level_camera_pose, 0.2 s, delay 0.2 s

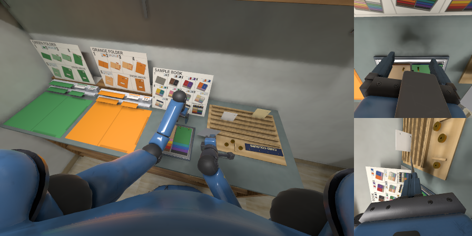R 197 590 295, 35 51 79, 15 80 -58, 1. L 17 669 474, 1 100 8, 91 2 -41, 94. Base. Camera 731, 0 81 58, 100 0 0
R549648324535551579515580442001 L504667369501600508591502459094 B500500500

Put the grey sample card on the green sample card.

R532655325503541591506591458000
